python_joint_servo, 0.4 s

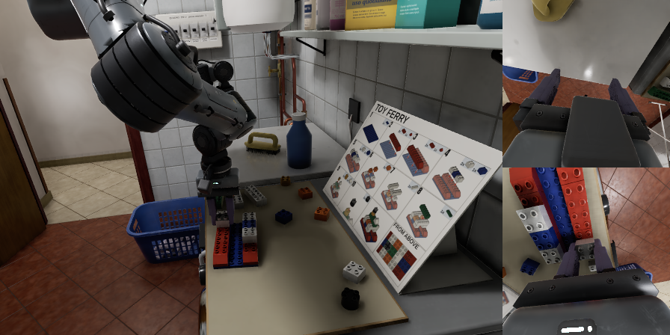R joints 27 52 -79 115 -61 -49 56, 221 -215 56, 0 0 -100, -99 17 0, 30. L joints -24 0 2 124 2 -100 -4, 293 260 137, 0 0 -100, 0 -100 0, 94. Torso joints 643. Base. Camera 205 -878 474, 13 91 -40, 98 -17 -7
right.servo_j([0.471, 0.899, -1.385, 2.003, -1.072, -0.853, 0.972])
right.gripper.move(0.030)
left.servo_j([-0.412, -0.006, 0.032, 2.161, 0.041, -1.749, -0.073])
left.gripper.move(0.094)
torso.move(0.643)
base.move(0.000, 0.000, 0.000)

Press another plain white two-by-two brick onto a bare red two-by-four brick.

right.servo_j([0.459, 0.889, -1.393, 1.972, -1.029, -0.854, 0.931])
right.gripper.move(0.000)
left.servo_j([-0.413, -0.006, 0.035, 2.163, 0.041, -1.750, -0.075])
